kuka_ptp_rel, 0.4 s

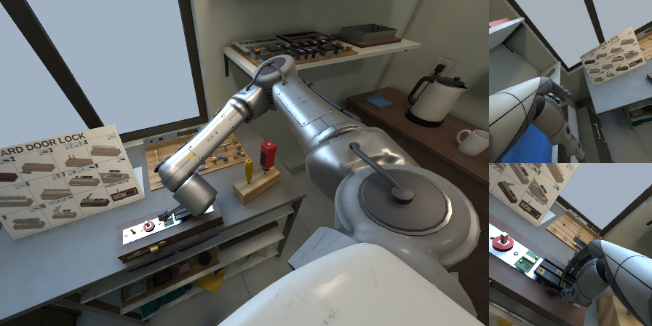R joints 80 48 -96 125 -141 86 -62, 495 -136 94, 2 -1 -100, 97 -25 2, 35, tips 14 24 134, 25 75 135, 7 75 135, -11 46 60. L joints -16 86 59 129 95 -95 32, 405 514 466, 0 0 -100, -100 0 0, 104, tips 9 10 133, 25 -112 135, 7 -113 135, -11 -113 131. Torso joints 722. Base. Head -39 46. Camera 117 -49 662, 54 -44 -72, -63 -78 0

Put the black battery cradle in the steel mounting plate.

R: PTP_REL {A1 -1.55, A2 -1.02, A3 -1.20, A4 1.58, A5 -6.04, A6 2.65, A7 3.37}
R: GRIP(19.8)
L: PTP_REL {A1 0.00, A2 0.04, A3 -0.06, A4 -0.03, A5 -0.02, A6 0.05, A7 0.00}
